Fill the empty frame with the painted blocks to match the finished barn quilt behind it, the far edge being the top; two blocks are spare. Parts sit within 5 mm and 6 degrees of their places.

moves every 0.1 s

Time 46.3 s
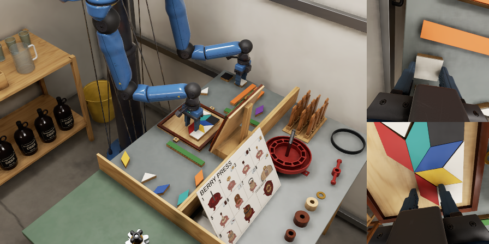C544 R511829585500600500578500438045e434784601 L581832681500600500439500421052e502784687

R500499500 L500498500500500500490
R499493500 L500489500
R499487499 L499481499
R499489493500501500500 L496483497
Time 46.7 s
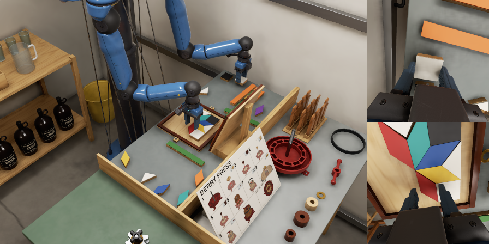C544 R511826584500600500578499437045e434784601 L581827681500600500439500421052e503784687

R498493484500502499508 L492488493
R496495467499502499500 L484488485
R494496453499503499500 L475487478
R494498447499504499500 L467491471500501500500
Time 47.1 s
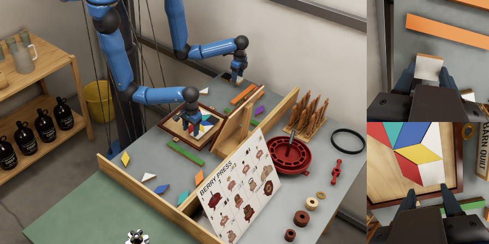C544 R509824571502600499576498435053e435784599 L574822675500600501439500421052e498785686

R494499445498504499500 L462496466
R494500446498504499500 L460499465
R494500446498504499500 L461500466
R494499446498503499500 L461500466
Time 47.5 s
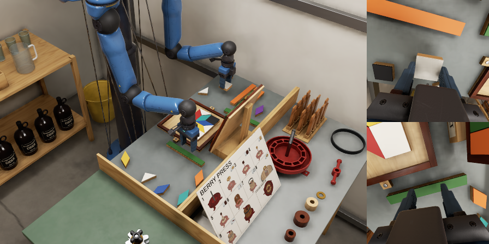C544 R506824547503600497571496430053e439782592 L557821660501600501438501421052e486785689

R494499446498503498500 L461500465
R494500446498504498500 L460500464
R494500446498504499500 L460500464499501501500
R494499446498504499500 L460501464
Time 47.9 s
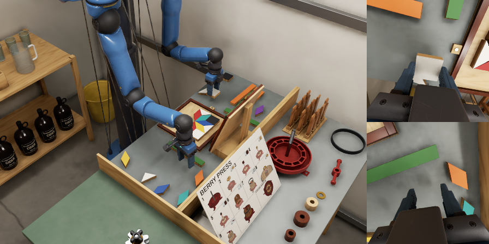C544 R503824523505600495568493427053e444779581 L539821644500600501438501422052e481785694

R494499446498504499500 L461501464
R495500446498504499500 L461500464
R495500446498503499500 L461500465
R494501446498503499500 L464502468
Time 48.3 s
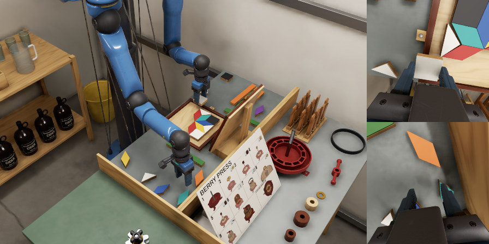C544 R500824496507600493563490423053e449772567 L520821627500600501437501422052e484785695

R494502449498504499500 L470504472
R496503462498503499500 L479504480499501500500
R498504478 L487503488
R499502491499501500500 L494502495
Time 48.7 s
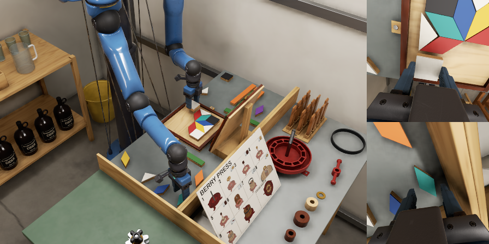C544 R498826481507599491560488421053e451764555 L511823620501600500437501423052e486785693

hold
hold
R501500501
R501501500
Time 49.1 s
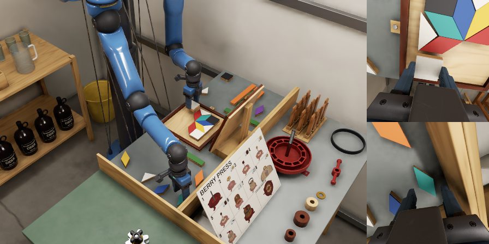C544 R498826481507599490559488421053e451763554 L511823620500600500437500423052e486785693

R500505500 L499504500
R500508501 L499508500501499501500
R500509501 L500511501
R501509501 L501511501500500500500
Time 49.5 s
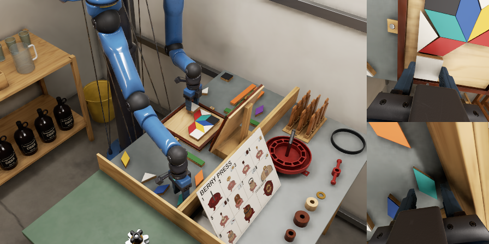C544 R498829481507599490559488420053e452763554 L511826620499600501437500422052e486785693

R501510501 L501511500
R500510500 L501510500
R500506500 L501506500
hold
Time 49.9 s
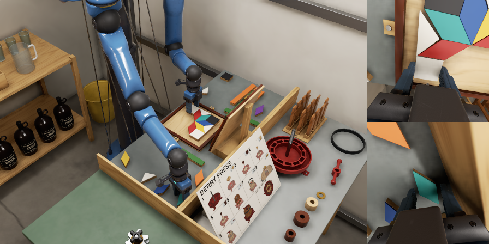C544 R499833482507599490559488421053e452763554 L512830620500600501437500422052e486785694

R500500500
R500500500500500499460 L500500500500500500510
R500500500500500499460 L500500500500500500509
R499500500500500500460
R500499500500500500460
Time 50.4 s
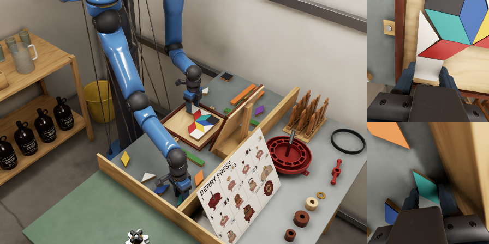C544 R499833482508599490559488421038e452763554 L512830620500600501437500422054e486785694

R500499500500500500462
hold
R500498500 L500498500
R500489500 L500491500
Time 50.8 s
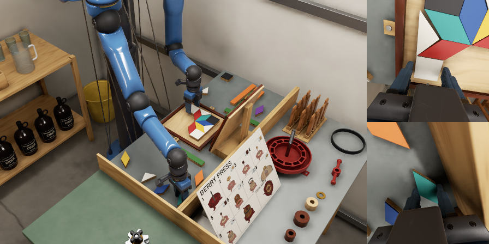C544 R499832482508599490559488420037e452763554 L512830620500600501437500422061e486785694

R500480502 L500485500
R500479512500502500500 L503488500
R500482525500504501500 L507494500500500500482
R500485539500505501500 L515496499
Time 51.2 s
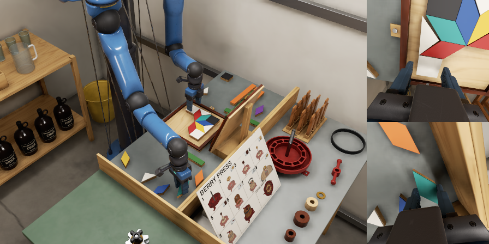C544 R499823489507599489556487418037e450767559 L514825619500600500437500422061e487785692

R501488548500506500500 L521496498
R501494553501507500500 L527496497500499500500
R501499555501508500500 L530498496
R501501555501508500500 L532499496500499499500
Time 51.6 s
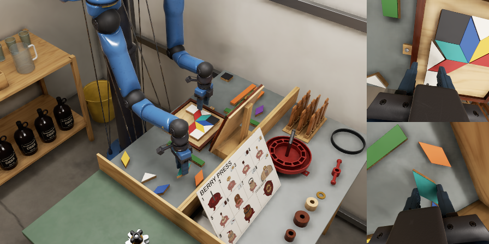C544 R499821512506599489547487412037e444777576 L527824618499600500438500422043e489785686

R500501555501508500500 L532499496500499499500
R500501555501508500500 L532499496
R501501556500508500500 L532500496500499500500
R501501556500507500500 L532500496
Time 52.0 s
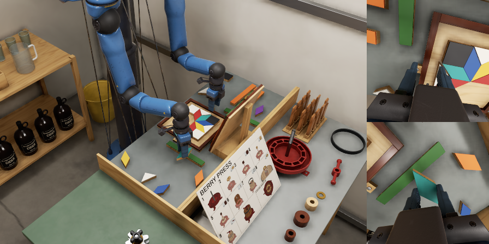C544 R500821537505599488536487408037e437782590 L541824616499600500439500421043e494784679

R501501555501507500500 L531499496500499499500
R501501554501508500500 L531499496500499499500
R501500555501508500500 L532500496500499500500
R501500555501508500500 L532500496500499500500
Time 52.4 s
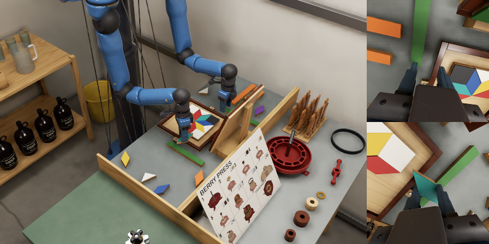C544 R500821561503599487525487404037e429785600 L555824614499600500440500420043e502783672

R501501555501508500500 L531500496500499499500
R501502555501507500500 L528502497500499499500
R501503554501507500500 L524503497
R501505545501506500500 L517502498
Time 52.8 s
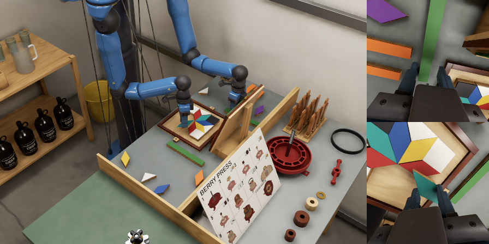C544 R501821582502599487515487402037e424785604 L566825613500600500441500419043e510780667

R501507533501505500500 L509501499
R500506519 L504500499
L501500499500499500500
L500500500
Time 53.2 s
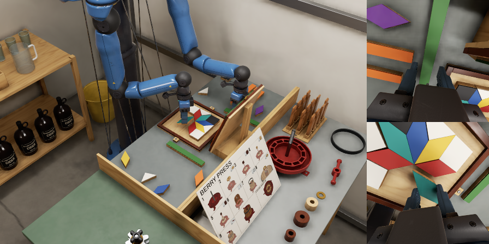C544 R501823591502599488510488401037e423785604 L569825612500600500442500419043e511779666

hold
hold
R501504500500500499500 L499504500
R501508500 L499508500
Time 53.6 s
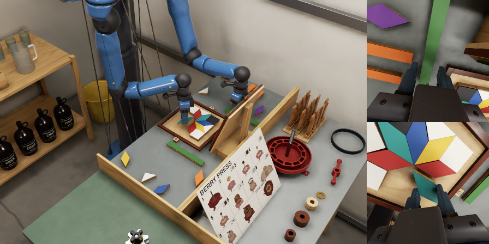C544 R501825591502599488510488401037e422785604 L569827612500600500442500419043e511779666

R501510500500499499500 L499510500
R501512499 L500510500
R501512499 L500511500499500500500
R501510499 L500510500
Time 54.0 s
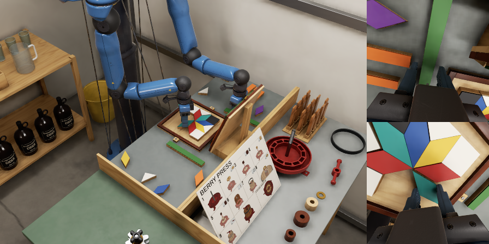C544 R501830591503599488511488401037e421785604 L568832612500600500442500419043e511780667

L500506500
R499501500
hold
R500500500500500500510 L500499500500500499460
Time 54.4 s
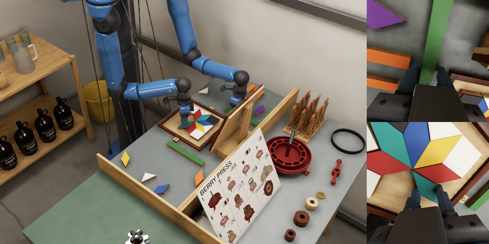C544 R501831590503599488511488401037e421785604 L568833612500600500442499419043e511780667

R500500500500500500509 L500499500500500499460
L500500500500500500460
hold
L500500500500500500467
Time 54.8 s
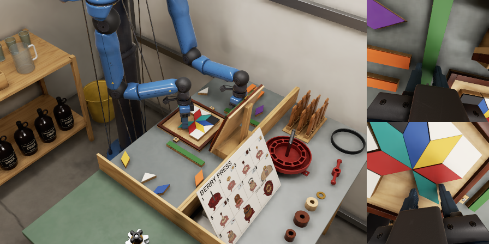C544 R501831590503599488511488401046e421785604 L569833612500600500442500419026e510780667

hold
R500498500 L500498500
R500491500 L500489500
R499485500500501500500 L498480499500499500500
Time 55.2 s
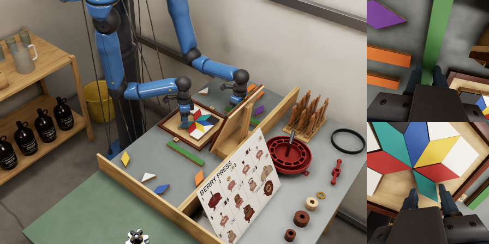C544 R501828590503599488511488401046e421785604 L568829612500600500442500418026e510780667

R496487497500502500500 L491479498500494500500
R492493494500504500508 L482483498500489500500
R484494488501508500500 L475487496500485500500
R476494481501511501500 L472490494500482500500
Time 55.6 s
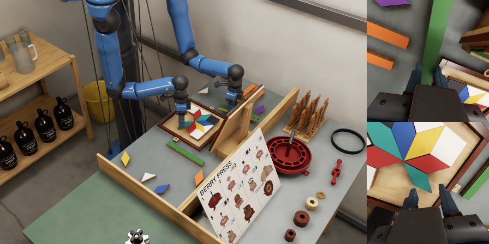C544 R496825586502599489502489401046e419785605 L560822611501600500458500409026e507781668

R471496476502514500500 L472493493500481501500
R467499474502516500500 L472497492500482501500
R466500473501517500500 L472499490500482500500
R466500473501516500500 L473500489500481500500
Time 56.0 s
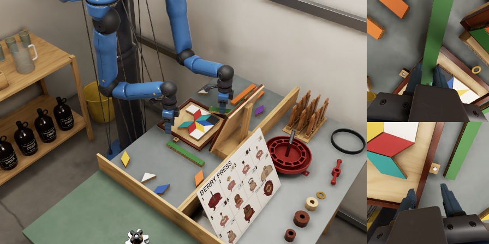C544 R482824575500600491477492403054e411785608 L548821607501600500486500401026e502782669

R466500472501516500500 L474500488500481500500
R466500472501517500500 L475500486500482500500
R466500473501517500500 L477499483500482501500
R467500473502516500500 L479499481500481501500
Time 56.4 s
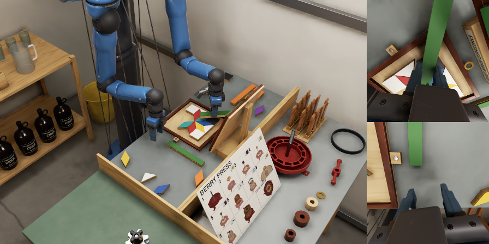C544 R466824563499600495453495412054e407784614 L537821600500600500515500401026e499782668

R467500472502516500500 L480500479500481500500
R466500472501517500500 L482500477499481500500
R466500472501517500500 L486499475499481500500
R466500472501517500500 L488500474500482500500
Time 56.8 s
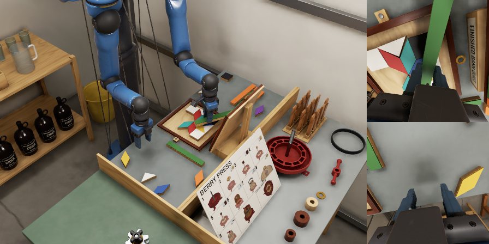C544 R451824551499600498432498426054e411784618 L529821590500600500543500410026e499781662

R467500472501516500500 L491500473500482500500
R467501472500516500500 L494500472500481500500
R470502474500515499500 L497500472500481500500
R475503478501513499500 L498501472499482500500
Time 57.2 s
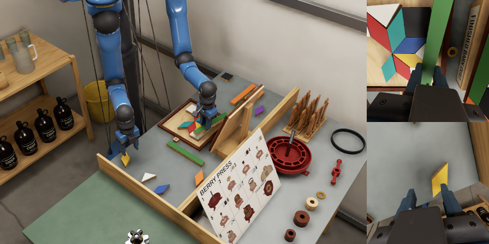C544 R438825539501600500417500444054e417784615 L527822577500600501567501425026e501777652

R482503485500509500500 L500503475499484500500
R489502491500505501500 L501504479500487500500
R495501496 L501502489500493500500
L501500497
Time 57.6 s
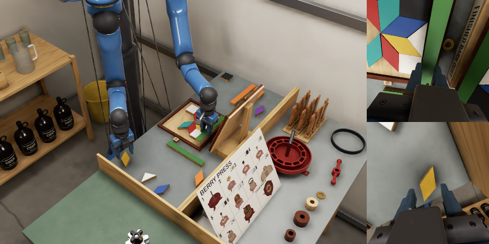C544 R433826536500600500413500450054e418785612 L527823570500600501578501437026e502773645

R500500500499500500500
hold
hold
R500502500 L499504500500499499500
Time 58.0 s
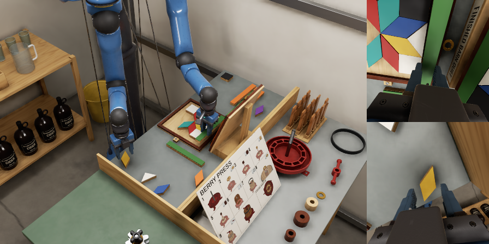C544 R433826536500600500413500450054e418785612 L527823570500600500578500437026e502773645

R500505500 L499508500
R500506500 L499509501
R500506500 L499509502
R500506500 L499508502
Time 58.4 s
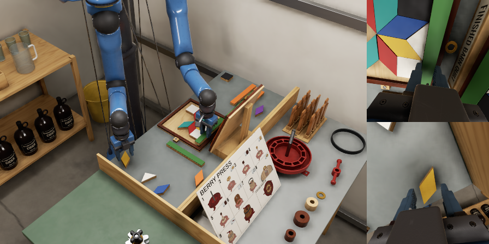C544 R433829536500600500413500450054e418785613 L527827570501600500578500437026e502774646

R500506500 L499506501
R500508500 L500504500
R500510500 L500502499
R500507500
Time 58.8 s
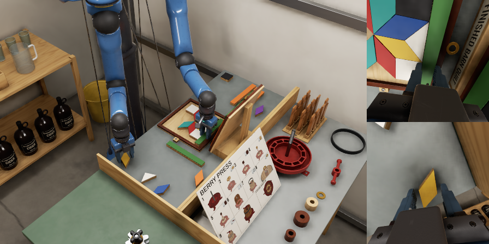C544 R433832536500600500413500450054e418785613 L527829570501600500578500437026e502774646

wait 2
R500499500500500500460 L500500500500500500510
R500499500500500500460 L500500500500500500509
R500500500500500500460
hold
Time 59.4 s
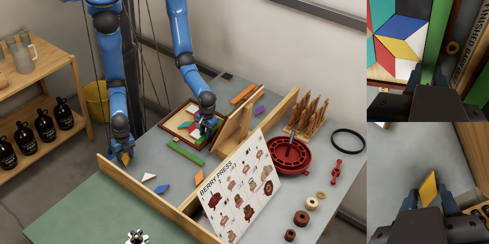C544 R434833536500600500413500450041e418785613 L527829570501600500578500437034e502774646

R500500500500500500460
hold
R500498500 L500499500
R500489500 L500493500
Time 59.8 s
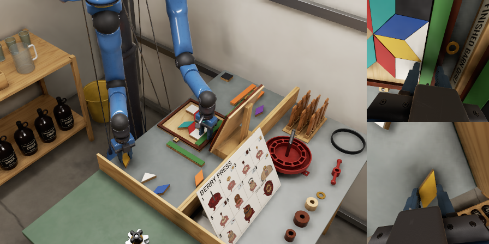C544 R434832536500600500413500450036e418785613 L527829570501600500578500437035e502774646

R501480501 L501487501
R504481505 L503490504
R510486511501499500500 L508495509500500500508
R522487522501497500500 L515496517
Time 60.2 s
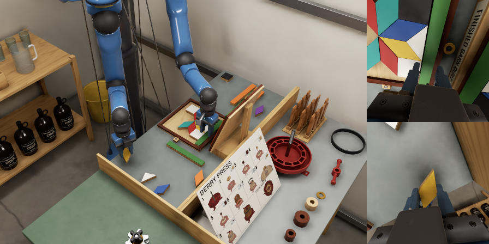C544 R436825538500600500414500450036e418785613 L528825572501600500578500437035e502774647

R533487532500495500500 L522496524
R537491537500494500500 L529498530
R538497539500494499500 L533499534
R539500539501495499500 L533500536
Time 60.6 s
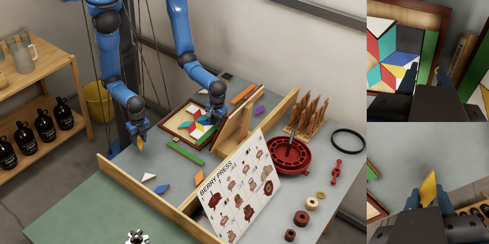C544 R449821551499600500417499444036e411784619 L539824582500600500578500437043e505777655

R539500538501495499500 L533500535
R539500538501494499500 L533499534
R539501538500494499500 L533500535
R539500538500494499500 L533500535
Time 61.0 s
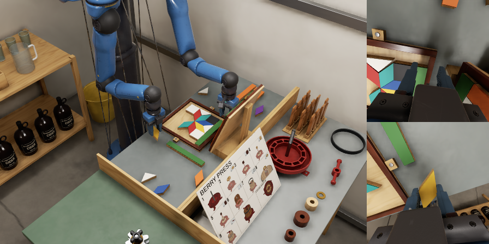C544 R468821570500600499423499436036e405783614 L555824600500600500578500437043e507779662

R540500539501494499500 L534500535
R540500539501495500500 L534500535
R540500539501495500500 L533500535
R540500539501494499500 L533500535
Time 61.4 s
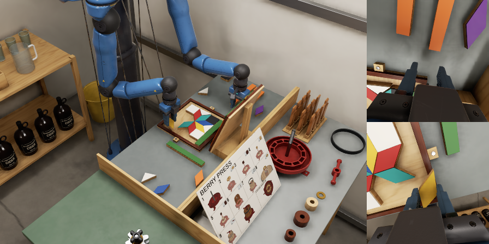C544 R486821587500600499429499430036e412785606 L570824616500600500578500437043e511780668

R539500538501494499500 L533500534500500500500
R539501539501495500500 L530501531
R538502537501495500500 L525502526
R529504527500496499500 L517503519
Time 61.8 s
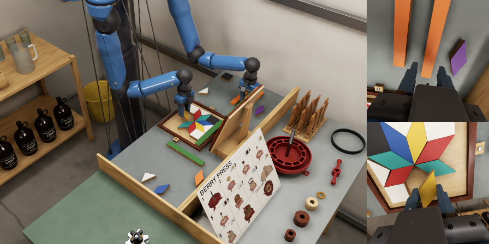C544 R503822604500600500435499424036e426785604 L584825629500600500578500437043e516779671

R517504516500497499500 L510502511
R507502507 L504501504
hold
R500500500 L499499500
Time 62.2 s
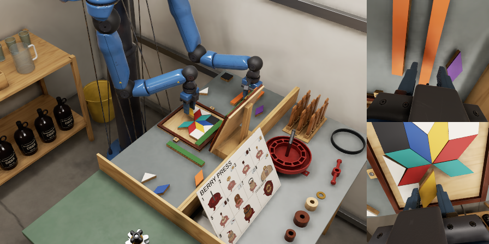C544 R507823608500600500437500422036e430785605 L587825632500600500578500437043e518779671

hold
L500501500
R500504500 L500504500
R500508499501500500500 L500508500
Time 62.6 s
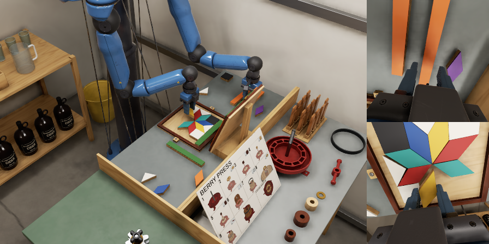C544 R507824608500600500437500422036e430785605 L586826632500600500578500437043e517779671

R500511499 L499509499
R501511499500500500500 L499509499500501500500
R502509500 L499510500
R503506500 L500510500500500500500
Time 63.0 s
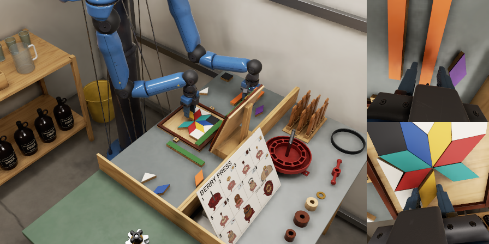C544 R508828608500600500437500422036e430785605 L586831632500600500577500437043e517779671

L500507500
hold
L500499500
R499500500500500500510 L500499500500500500460
R499500500500500500509 L500499500500500500460
